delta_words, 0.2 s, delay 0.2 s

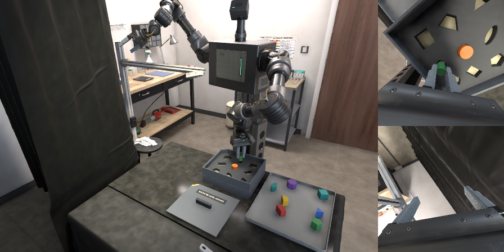R -380 157 1455, -86 50 7, -31 -41 -86, 110. L 256 706 1082, 0 100 0, -98 0 -19, 20. Base. Camera 815, -2 43 90, 100 4 0

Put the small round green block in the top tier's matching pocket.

R right 0 L down 13 near 1 close 20 B500500500
